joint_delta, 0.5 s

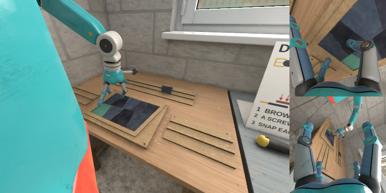R joints 19 27 -18 101 117 -85 2, 335 -90 206, -35 93 -7, 89 36 27, 126, tips 0 -73 123, 72 0 123, 0 72 123, -72 0 123. L joints 23 94 -61 122 -113 59 -20, 266 487 40, -3 11 -99, 44 -89 -11, 56, tips 0 35 123, 96 0 109, 0 -35 124, -94 0 111. Torso joints 467. Base. Head 54 34. Camera 128 72 312, 49 67 -57, 81 -59 0

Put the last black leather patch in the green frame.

R498499499495499499495500 L490467558572244520916506t500503500i499500500m500497500r498500498 T503 B500500500
